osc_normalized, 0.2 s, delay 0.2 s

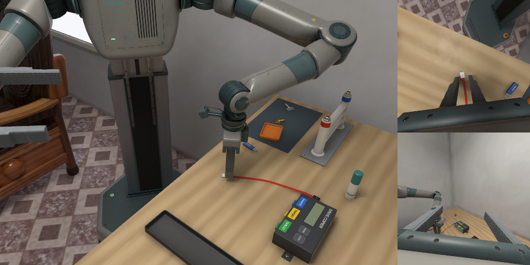R 691 -151 462, 4 100 -7, 99 -5 -15, 128. L 442 239 29, 0 0 -100, -95 32 0, 29. Camera 1172 -12 728, -79 17 -59, 20 98 0

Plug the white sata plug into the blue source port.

[0.000, 0.000, 0.000, 0.000, 0.000, 0.000, -1.00, 0.000, 0.000, -0.027, 0.000, 0.000, 0.000, 0.54]
